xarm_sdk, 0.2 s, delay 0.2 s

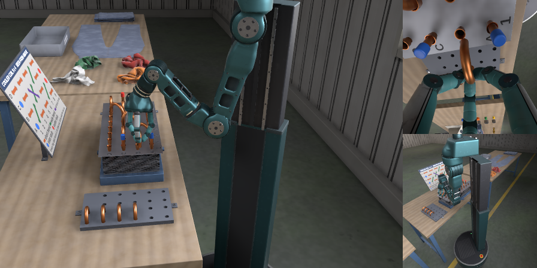R 208 -316 195, 23 10 -97, 12 98 13, 7, tips 0 -9 153, 12 7 153, -11 6 152. Base. Camera 1291 360 869, -82 -34 -46, -40 92 3
arm.set_servo_cartesian([208.2, -316.5, 194.7, 172.2, 12.3, 171.5])
arm.set_gripper_position(39)
arm.move_thumb(0.0, -9.4, 152.7)
arm.move_index(11.5, 6.6, 152.8)
arm.move_middle(-10.7, 6.2, 152.0)
base.move(0.0, 0.0, 0.0)

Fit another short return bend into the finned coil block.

arm.set_servo_cartesian([171.3, -347.4, 190.7, 172.4, 12.0, 171.5])
arm.set_gripper_position(0)
arm.move_thumb(0.0, -1.2, 148.7)
arm.move_index(0.4, -0.4, 146.8)
arm.move_middle(-1.4, 2.0, 146.9)
